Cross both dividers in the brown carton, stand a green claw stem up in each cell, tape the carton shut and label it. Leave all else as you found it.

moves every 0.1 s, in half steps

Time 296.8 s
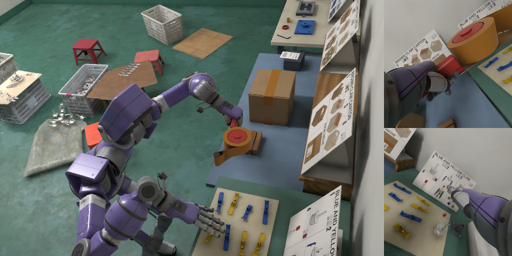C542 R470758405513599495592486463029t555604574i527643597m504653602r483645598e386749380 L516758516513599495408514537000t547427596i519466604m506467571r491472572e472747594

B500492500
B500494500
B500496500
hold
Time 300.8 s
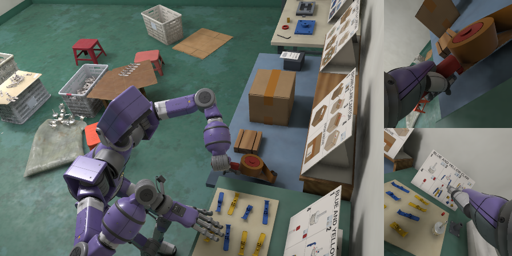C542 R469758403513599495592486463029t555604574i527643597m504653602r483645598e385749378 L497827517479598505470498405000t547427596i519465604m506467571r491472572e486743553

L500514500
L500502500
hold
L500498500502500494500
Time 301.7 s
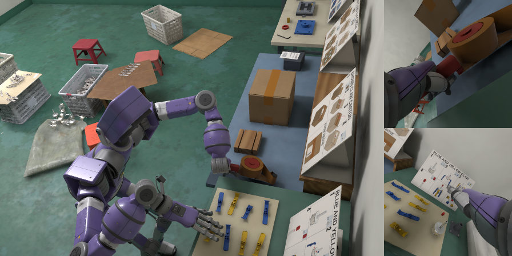C542 R469758403513599495592486463029t555604574i527643597m504653602r483645598e385749378 L497830517481598506470500405000t547427596i519465604m506467571r491472572e486745552

Lt500501500i500501500m500500499r500501500
Lt500501500i500499500m500499500r500499500
Lt500501500i500498501m500498500r500499501
Li500498501r499498501
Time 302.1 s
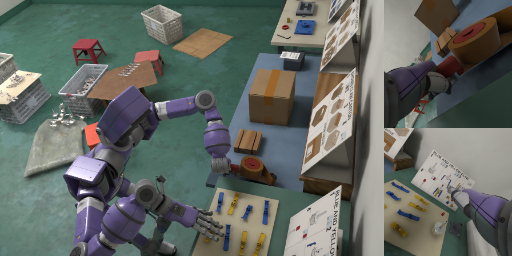C542 R469758403513599495592486463029t555604574i527643597m504653602r483645598e385749378 L497830517480598506470500405000t547430598i519464605m506467573r491472574e486745552

Lt498503503i501496503m500497504r499498504
Lt492528519i503479514m499487530r498480532
Lt481544524i502469517m499465546r497463543
Lt476547521i501455516m499448545r498448539
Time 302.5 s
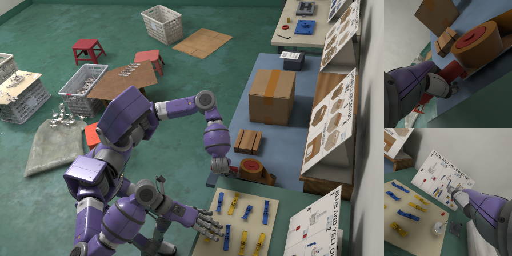C542 R469758403513599495592486463029t555604574i527643597m504653602r483645598e385749378 L497830517481598506470500405000t540452614i522445618m505456602r489456604e486745552

L500500500t483529510i499474508m499451525r498457518
Lt487514503i499491502m499482507r499468505
Lt492505501m499503500r500494501
Lt494503500m500510499r500507500
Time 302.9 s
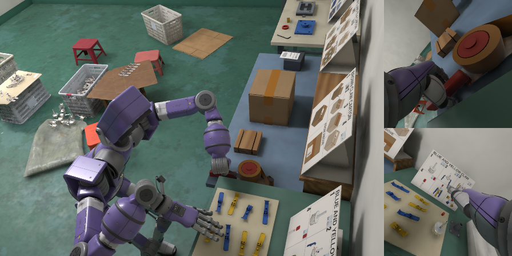C542 R469758403513599495592486463029t555604574i527643597m504653602r483645598e385749378 L497830517481598506470500405047t518482625i521422625m504419626r487412622e486745552

Lm500506499r500512499
Lt498501499r500508499
Lt499501500
hold
hold
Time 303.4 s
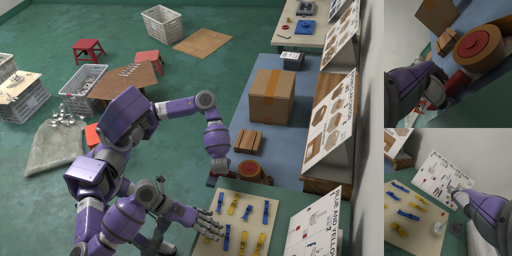C542 R469758403513599495592486463029t555604574i527643597m504653602r483645598e385749378 L497830517481598506470500405046t515484624i521422625m504423625r488422621e486745552

L500476500
L500450500
L500428500
L500416500
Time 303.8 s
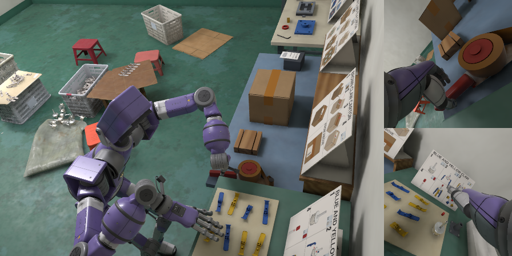C542 R469758403513599495592486463029t555604574i527643597m504653602r483645598e385749378 L497822517481598506470500405046t515484625i521423625m504423625r488422622e486740554

L500402500500504500500
L502404502498510498500e484438518
L502422506496522496500e480438524
L502444508496532496500
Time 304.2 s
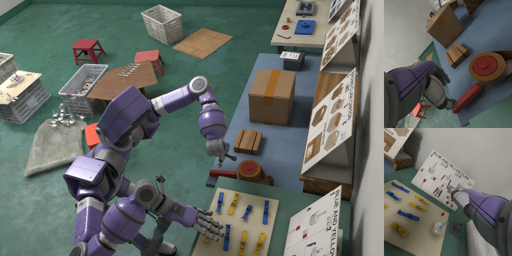C542 R469758403513599495592486463029t555604574i527643597m504653602r483645598e385749378 L497802517483598506462499408046t515484625i521423625m504423625r488422621e482728559

L502460510496536496500
L504466510494538496500
L504470510494536494500
L506468506494536494500
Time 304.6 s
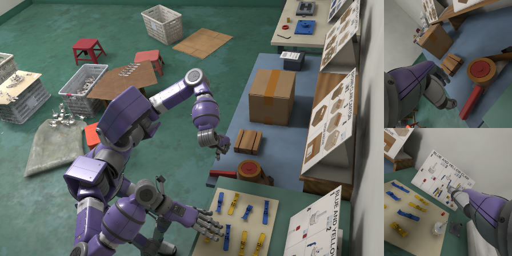C542 R469758403513599495592486463029t555604574i527643597m504653602r483645598e385749378 L498795519488599506439498421046t515484625i521423625m504423625r488422621e479724567

L508462504496538496500
L512460500496538498500
L518454496496538498500e480484532
L522450490496538498500e480482528
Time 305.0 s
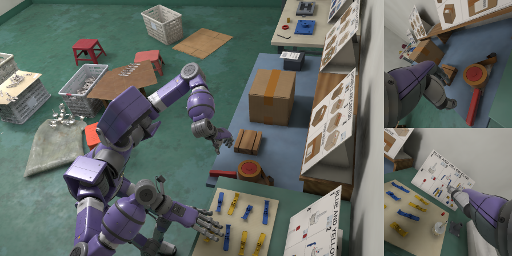C542 R469758403513599495592486463029t555604574i527643597m504653602r483645598e385749378 L501786519492600506420497441046t515484625i521423625m504423625r488422621e475721575

L528442482498538500500e486486518
L536436476500538502500e492492508
L538434472502538502500e496494502
L538434474502538500500e500502500
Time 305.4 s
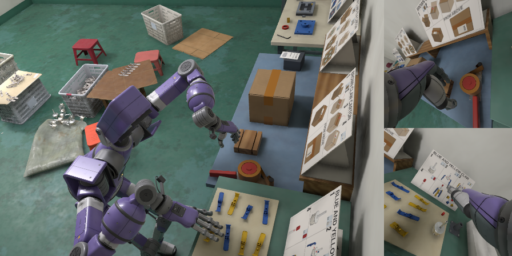C542 R469758403513599495592486463029t555604574i527643597m504653602r483645598e385749378 L507773515493599507406496465046t515484625i521423625m504423625r488422621e473719577

L532440480500538498500e498504508
L524452488498536496500e498512516
L518460494496538494500e498526528
L510470502494538492500e496536536
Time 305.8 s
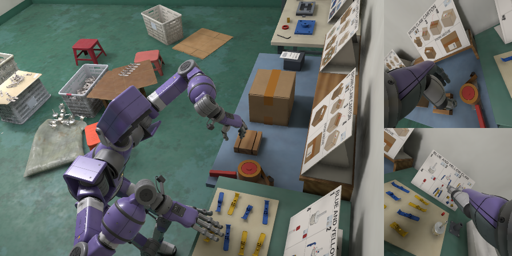C542 R469757403513599495592486463029t555604574i527643597m504653602r483645598e385749378 L513762512498600508400498492046t515484625i521423625m504423625r488422621e472722580

L506476508492536490500e488534546
L500482512492536490500e484534546
L496488516492536490500e479540552
L494492520492534488500
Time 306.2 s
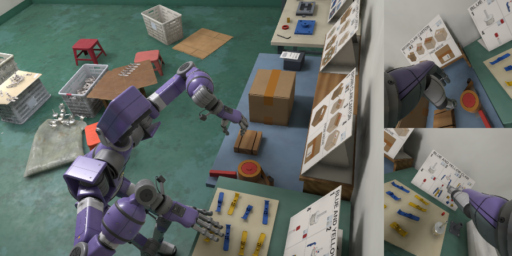C542 R469758403513599495592486463029t555604574i527643597m504653602r483645598e385749378 L514758514506600502402506518046t515484625i521423625m504423625r488422621e469729589

L494494520490530488500
L492496518492526490500
L494498510496516494500
L498500504498506498500
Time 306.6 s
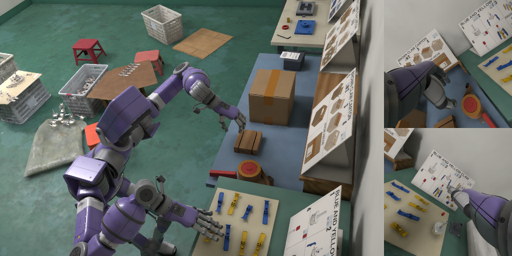C542 R469757403513599495592486463029t555604574i527643597m504653602r483645598e385749378 L513757517514599496407514535046t515484625i521423625m504423625r488422621e464734598

hold
hold
hold
B500501500
B500503500
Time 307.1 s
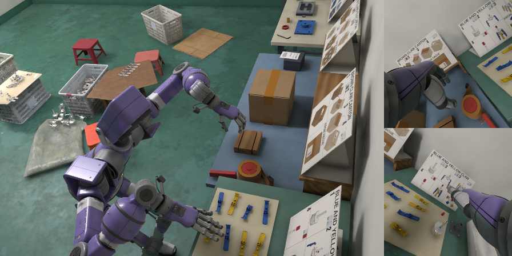C542 R469758403513599495592486463029t555604574i527643597m504653602r483645598e385749378 L513757517513599495408514535046t515484625i521423625m504423625r488422621e464735599

B500505500
B500507500
B500509500
B500511500
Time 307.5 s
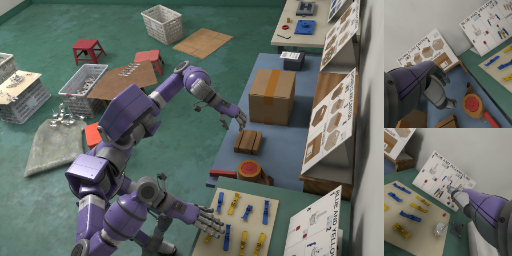C542 R471758406513599495592486463029t555604574i527643597m504653602r483645598e386749380 L514757520513599495407514535046t515484625i521423625m504423625r488422621e465735601

B500512500
B500514500
B500516500
B500518500
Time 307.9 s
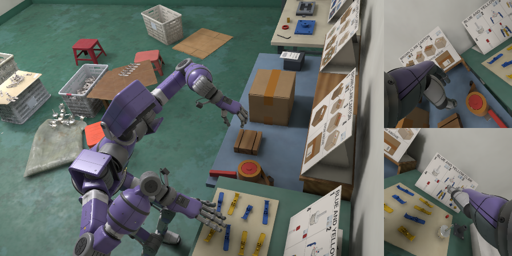C542 R472758410513599495592486463029t555604574i527643597m504653602r483645598e388749386 L516757525513599495408514535046t515484625i521423625m504423625r488422621e467735606

B500520500
B500522500
B500524500
B501525500
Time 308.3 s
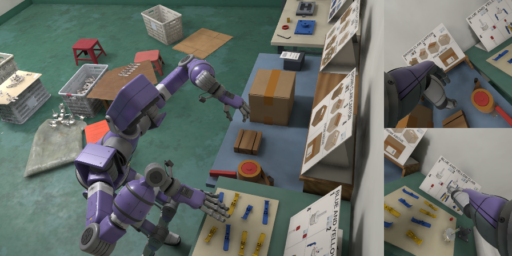C542 R476758419513599495592486463029t555604574i527643597m504653602r483645598e391749394 L519757534513599495407514535046t515484625i521423625m504423625r488422621e470735615

B501527500
B500528500
B500530500
B500531500
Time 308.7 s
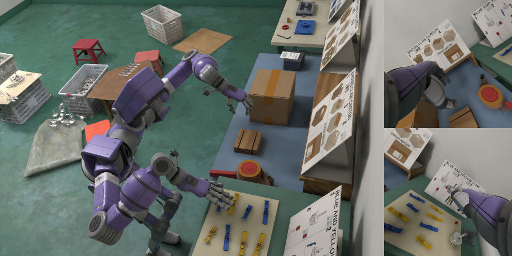C542 R481757431513599495592486463029t555604574i527643597m504653602r483645598e395749405 L524757546514599495408514535046t515484625i521423625m504423625r488422621e474735626

B500533500
B500534500
B500535500
B500535500
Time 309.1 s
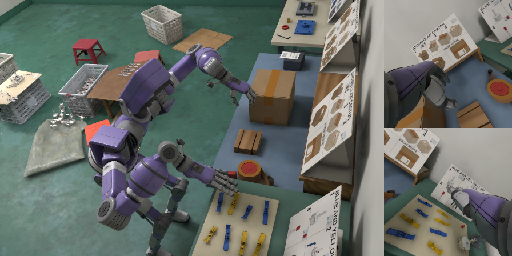C542 R486758445513599495592486463029t555604574i527643597m504653602r483645598e400749418 L529757560513599495407514535046t515484625i521423625m504423625r488422621e479735639

B500537500
B501538500
B501540500
B500540500
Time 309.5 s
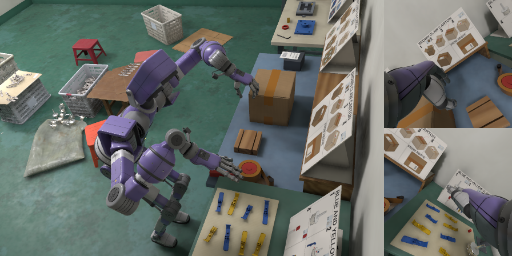C542 R492758460513599495592486463029t555604574i527643597m504653602r483645598e406749433 L535757574513599495407514535046t515484625i521423625m504423625r488422621e485735654

B500540500
B500541500
B500541500
B500542500
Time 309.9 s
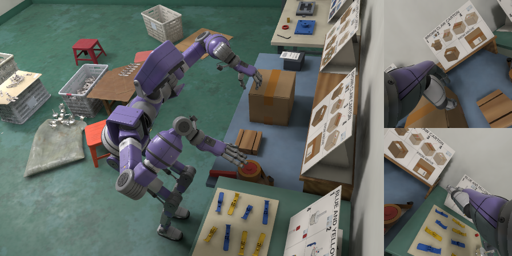C542 R498758476513599495592486463029t555604574i527643597m504653602r483645598e412749449 L541757591513599495407514535046t515484625i521423625m504423625r488422621e491735670

B501542500
B501542500
B500542500
B500542500
